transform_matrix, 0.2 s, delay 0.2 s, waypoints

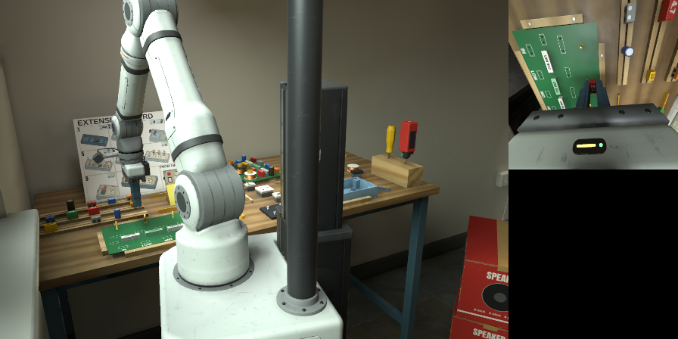R 226 -423 81, 0 0 -100, 22 -98 0, 11. Base. Camera 142 766 544, -21 -93 -31, -97 23 -2
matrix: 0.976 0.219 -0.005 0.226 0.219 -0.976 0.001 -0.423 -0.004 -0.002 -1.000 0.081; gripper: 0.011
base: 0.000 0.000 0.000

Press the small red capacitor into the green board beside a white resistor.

matrix: 0.977 0.212 -0.005 0.222 0.213 -0.977 0.006 -0.361 -0.004 -0.007 -1.000 0.048; gripper: 0.000
base: 0.001 0.000 0.000
